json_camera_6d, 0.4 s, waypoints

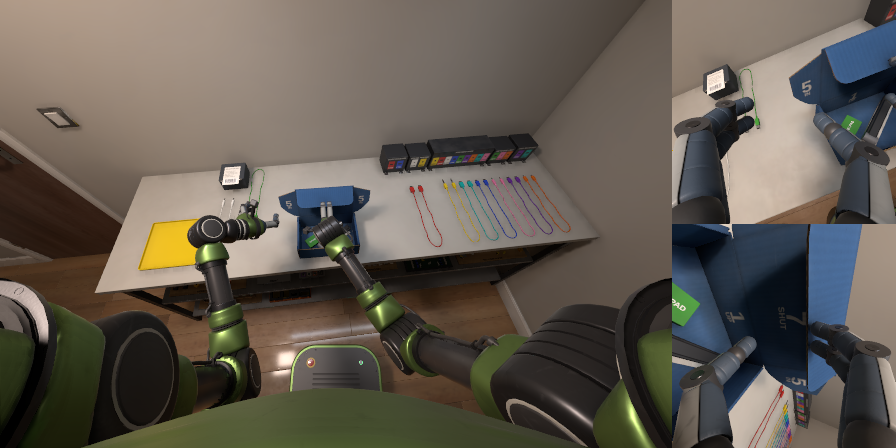R -36 -38 922, -7 -54 84, -3 -84 -54, 60, tips 0 -40 146, 12 37 146, -12 37 147. L -248 -41 823, 7 -40 92, 92 37 9, 66, tips 0 42 146, 12 -41 147, -12 -41 147. Base. Head 0 58. Camera 1739, 0 -53 -85
{"right": {"position": [-0.036, -0.038, 0.922], "rotation": [-0.997, 0.069, -0.043, -0.035, -0.838, -0.545], "gripper": 0.060, "thumb": [0.000, -0.040, 0.146], "index": [0.012, 0.037, 0.146], "middle": [-0.012, 0.037, 0.147]}, "left": {"position": [-0.248, -0.041, 0.823], "rotation": [0.374, -0.840, -0.393, 0.925, 0.369, 0.091], "gripper": 0.066, "thumb": [0.000, 0.042, 0.146], "index": [0.012, -0.041, 0.147], "middle": [-0.012, -0.041, 0.147]}, "base": [0.000, 0.000, 0.000], "head": [0.000, 1.012]}

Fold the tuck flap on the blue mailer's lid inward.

{"right": {"position": [-0.018, -0.063, 0.848], "rotation": [-0.996, 0.053, -0.069, -0.005, -0.827, -0.562], "gripper": 0.076, "thumb": [0.000, -0.048, 0.146], "index": [0.012, 0.048, 0.146], "middle": [-0.012, 0.047, 0.146]}, "left": {"position": [-0.248, -0.041, 0.823], "rotation": [0.373, -0.841, -0.392, 0.925, 0.369, 0.090], "gripper": 0.066, "thumb": [0.000, 0.042, 0.146], "index": [0.012, -0.041, 0.147], "middle": [-0.012, -0.041, 0.147]}, "base": [0.000, 0.000, 0.000], "head": [0.003, 1.011]}
